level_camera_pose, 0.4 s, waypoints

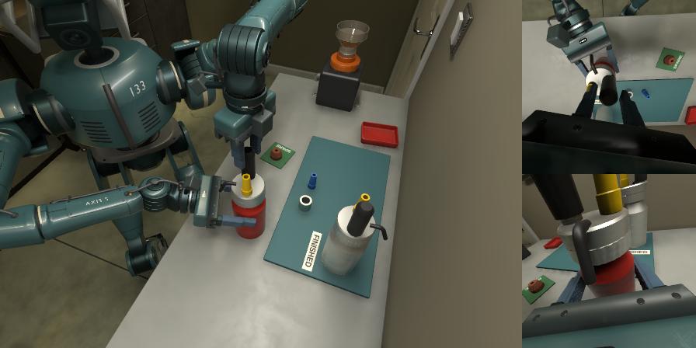R -24 563 371, 97 23 0, 0 0 -100, 74. L -26 415 392, -1 100 0, 60 1 80, 39. Base. Camera 1502, 0 77 64, 100 0 0
R494641343597523500500500400074 L494604348499600500560501580039 B500500500

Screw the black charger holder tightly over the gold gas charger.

R494641343597523500500500400063 L494604348500600499503501600018
